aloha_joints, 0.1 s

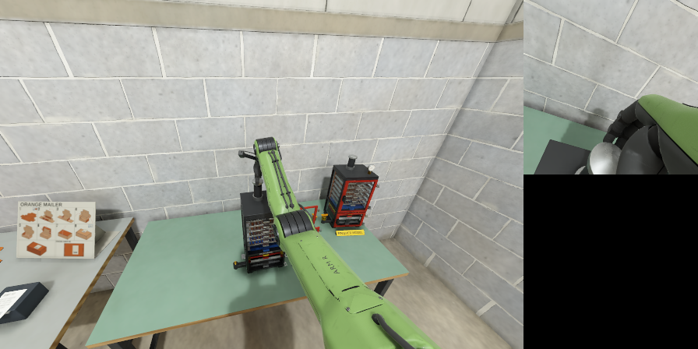R joints 67 14 56 -86 20, 744 -314 1227, 6 10 -99, 88 -48 0, 42, tips 15 18 124, 23 74 125, 6 75 125, -10 37 59. Torso joints 843. Base. Head -26 29. Camera 132 -40 1625, 79 -38 -48, -43 -90 0
[1.174, 0.244, 0.976, -1.510, 0.347, 0.44, 0.015, 0.018, 0.124, 0.023, 0.074, 0.125, 0.006, 0.075, 0.125, -0.010, 0.037, 0.059, 0.843, 0.000, 0.000, 0.000, -0.449, 0.504]

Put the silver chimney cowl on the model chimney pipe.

[1.161, 0.244, 0.986, -1.506, 0.350, 0.28, 0.017, 0.049, 0.116, 0.022, 0.059, 0.122, 0.006, 0.059, 0.120, -0.010, 0.037, 0.059, 0.843, 0.000, 0.000, 0.000, -0.449, 0.507]
